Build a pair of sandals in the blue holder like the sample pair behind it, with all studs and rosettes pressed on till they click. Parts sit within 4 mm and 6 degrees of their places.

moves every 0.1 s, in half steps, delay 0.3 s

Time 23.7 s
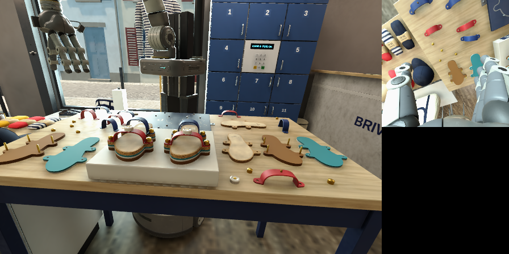C521 R379509424500600500585500447152t500408676i530590678m500590678r470590678e436384483

hold
Ri500503499r500503499
Ri500513494r500513494
Ri500520490r500520490
Ri500528483r500528483
Ri500522485r500522485
Ri500512491r500512491
Ri500506494r500506494
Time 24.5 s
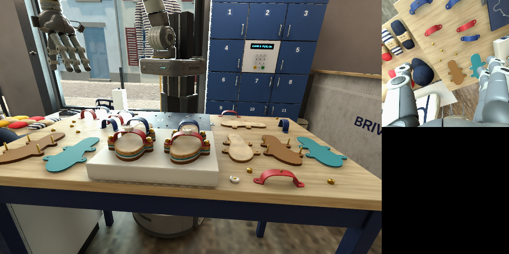C521 R379509424500600500585500447152t500408676i530610669m500590678r470610669e436384483

hold
Ri500503497r500503497
Ri500503497r500503497 B495500506
Ri500503497r500503497 B482500520
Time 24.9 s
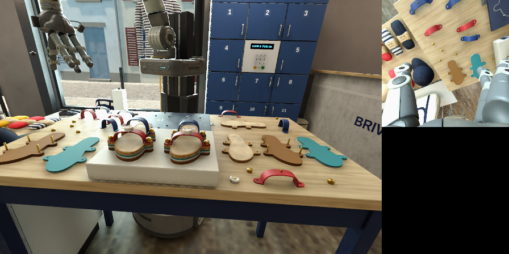C521 R379509424500600500585500447152t500407676i530621661m500590678r470621661e436384483

R504498502i500503497r500503497 B466499537
Ri500503497r500503497 B456498549
Ri500503497r500503497 B453498551
Ri500506494r500506494 B458498545
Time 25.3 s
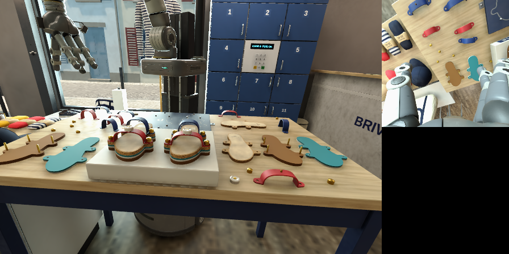C521 R389509426500600500588500452152t500407676i530619662m500590678r470619662e442384488

B470499532
B487500514
R496502496
R494504494
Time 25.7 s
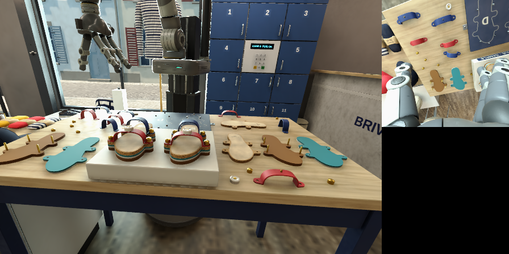C521 R412509433500600500593500464152t500407676i530618662m500590678r470618662e456384501

Ri500506495r500506495
hold
Ri500503497r500503497
Ri500502498r500502498
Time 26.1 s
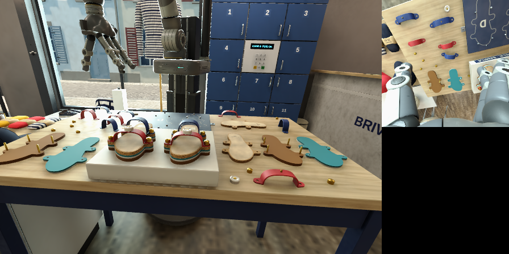C521 R412509432500600500594500465152t500407676i530620661m500590678r470620661e456384501

hold
Ri500502498r500502498
hold
R498500498t500503500m500497500
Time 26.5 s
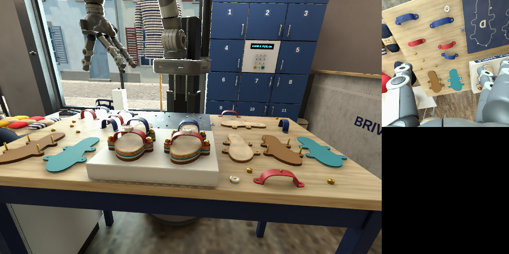C521 R412509432500600500594500465152t500407676i530623658m500590678r470623658e456384501

R493496489500502500500t500512500m500489500
R486494477m500488500
R472510456500506500500t500510499m500489499
R461530439500508500500t500507499m500497499
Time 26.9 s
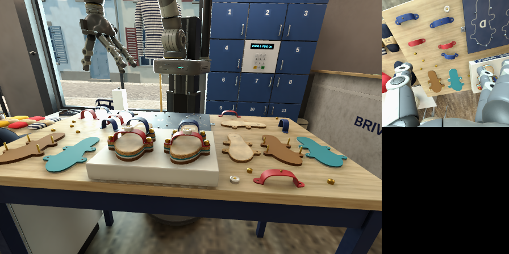C521 R412508431500600500593500464151t500412677i530625657m500586679r470625657e456384501

R454544427500510500500t500502500m500496500
R454548425500510500500m500498500
R454550427498512500500t500501500
R452552426498512502500t500500499
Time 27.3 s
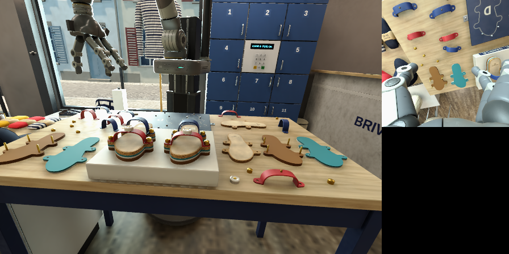C521 R404514419500600500591500459130t500422676i530625657m500576678r470625657e449392488

R452554426498512502500t500505501i500498502m500491502r500498502
R454556425498512500500t500502500i500500501m500499500r500500501
R454556427498512500500t500504501i500499501m500494501r500499501
R454556427498512502500t500500499i500500499m500504499r500500499
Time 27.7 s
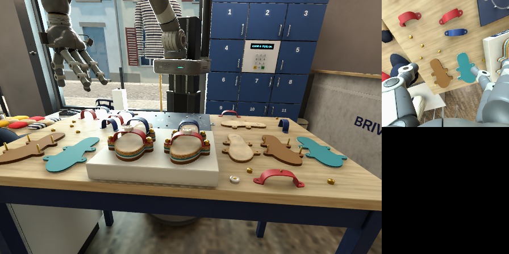C521 R393525402500600501587500451126t500423676i530624657m500572678r470624657e441406472

R454556427498512502500
R456556429496512500500i500504496r500504496
R459556435496510500500i500503497r500503497
R463552445498508502500i500503497r500503497
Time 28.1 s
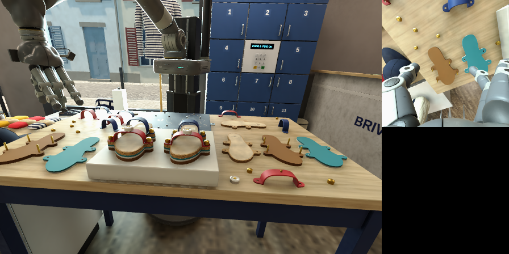C521 R382539384501600501581500442124t500425676i530620661m500572678r470620661e433426459

R477544464i500503497r500503497
R491534485i500503497r500503497
R496518496i500503497r500503497
R498506498498500500500i500506495
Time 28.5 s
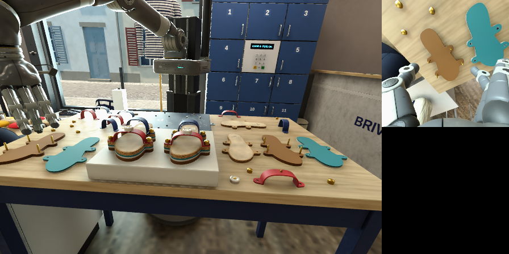C521 R376549375500600501578501438125t500425676i530619662m500573678r470619662e427448452

Rr500503497
Rr500504497
hold
hold
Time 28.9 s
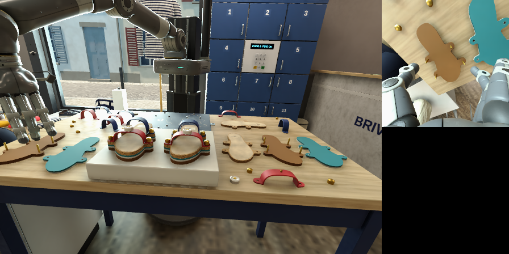C521 R375552374500600500578500438125t500424676i530621660m500573678r470617664e427450452

Rr500505496
Rr500505496
Rr500504496
hold
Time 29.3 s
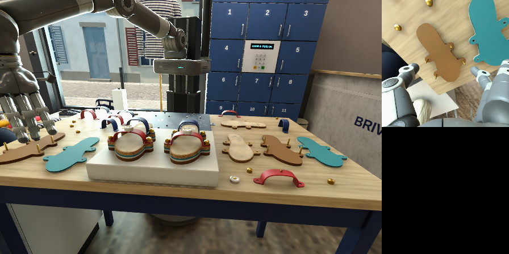C521 R375552374500600500578500438125t500424676i530624657m500573678r470621661e427450452

Rr500503497
Rr500503497
hold
hold
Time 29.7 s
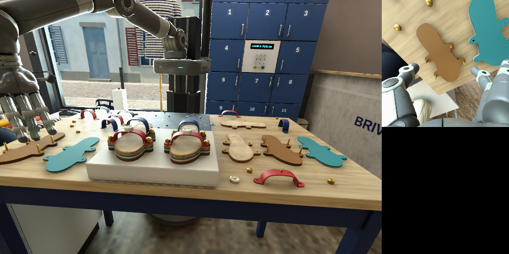C521 R375552374500600500578500438125t500424676i530624657m500573678r470621660e427450452

R502516500
R504532498r500503497
R502542498
R500542498
R500532500r500503497
R500518500
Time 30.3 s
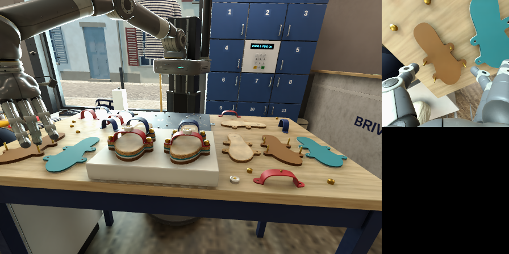C521 R376558374500600500578500438125t500424676i530625657m500573678r470620661e426454451

R500508500r500503497
Rr500503497
Rr500503497
Rt500508500m500493500r500507494
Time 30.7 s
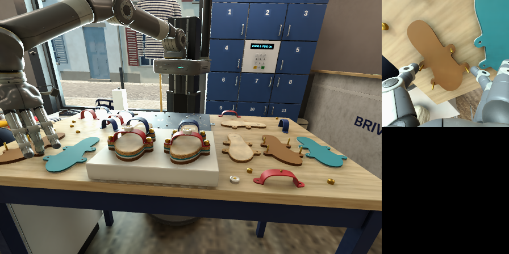C521 R376563374500600500578500438125t500424676i530625657m500573678r470618663e426457450

Rt500504500m500498500
Rt500503501i500498502m500495501r500505496
Rt500501501i500495504r500499501
Rt500502501i500494505m500496501r500496503
Ri500495504m500497500r500495504
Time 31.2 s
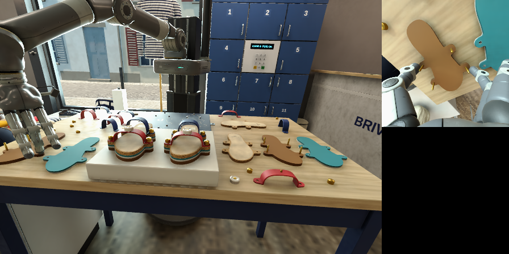C521 R376563374500600500578500438118t500428676i530624657m500570678r470622659e426457450

Rt500503500i500494504
Ri500494504m500497500r500495503
Rt500503500i500494504m500497500r500495503
Rt500503500i500496503m500496500r500495503
Rr500497503
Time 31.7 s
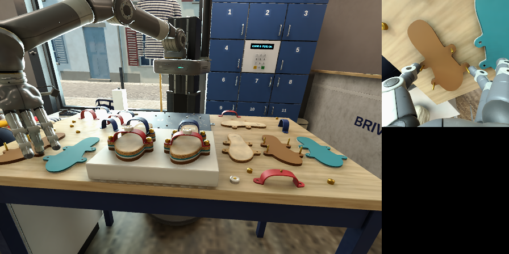C521 R376563374500600500578500438114t500429676i530615665m500567679r470617664e426457450

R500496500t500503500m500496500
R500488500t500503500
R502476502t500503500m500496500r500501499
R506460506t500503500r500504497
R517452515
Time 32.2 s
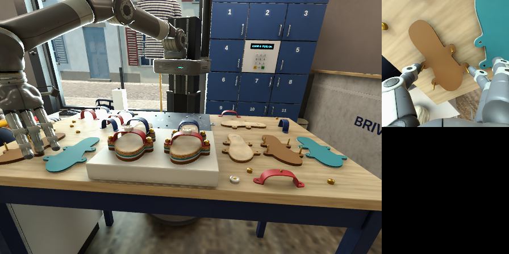C521 R376562374500600500578500438111t500431676i530611668m500566678r470612667e426456450

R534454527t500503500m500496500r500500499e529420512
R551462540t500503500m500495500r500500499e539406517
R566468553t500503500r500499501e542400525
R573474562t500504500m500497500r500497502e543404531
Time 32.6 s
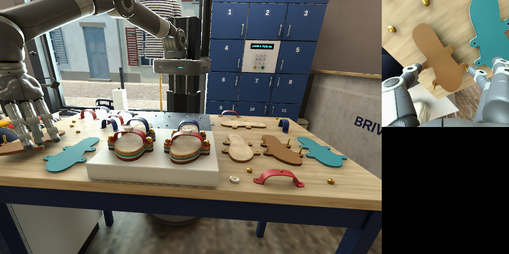C521 R379554376500600500578500438109t500432676i530611668m500565678r470615665e430443452

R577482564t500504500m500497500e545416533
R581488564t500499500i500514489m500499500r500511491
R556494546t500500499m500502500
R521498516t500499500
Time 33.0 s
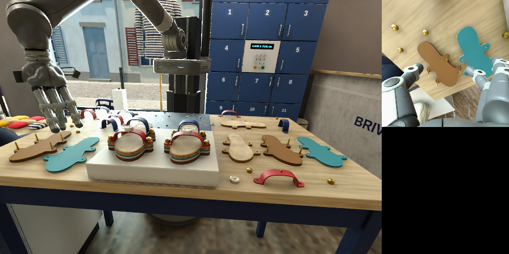C521 R393547388500600499578500438101t500436676i530611668m500560678r470612667e439422459

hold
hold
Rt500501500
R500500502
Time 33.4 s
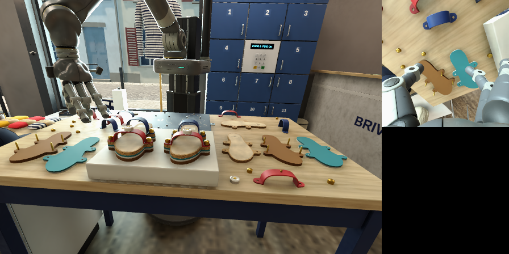C521 R403546395500600500578500438102t500436676i530624658m500561678r470624658e443416462

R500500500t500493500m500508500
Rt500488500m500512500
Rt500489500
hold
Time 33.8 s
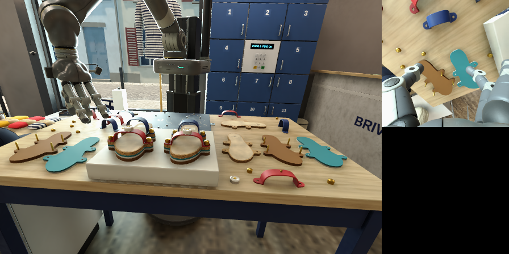C521 R403546395500600500578500438102t500436676i530624657m500561678r470625657e443416462

hold
hold
hold
hold
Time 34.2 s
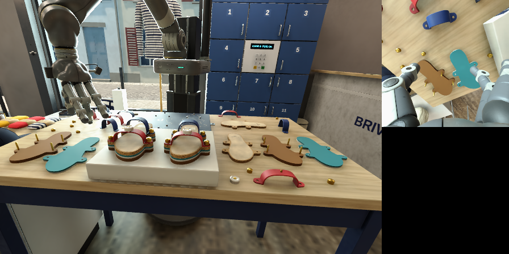C521 R403546395500600500578500438124t500425676i530624657m500573678r470625657e443416462

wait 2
R491490493500498500500
R478484482
R461490465500494500500
R448502452500492500500
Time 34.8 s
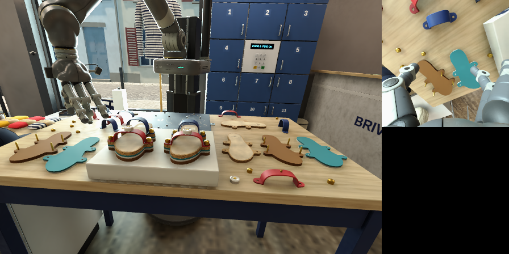C521 R402545395500600500579500438125t500425676i530624657m500573678r470625657e443416462

R439514443500492500500
R439520443498492500500
R448522452498492500500
R459522465498494500500
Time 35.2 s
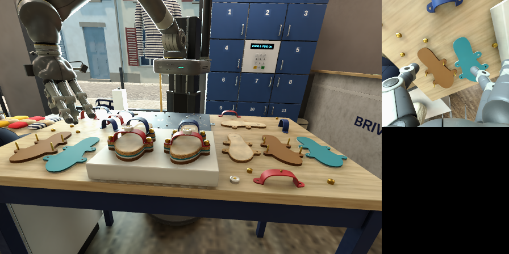C521 R392545385500600501582500442125t500425676i530624657m500573678r470625657e436427457

R478524478
R491522493498498502500
R498514500
hold
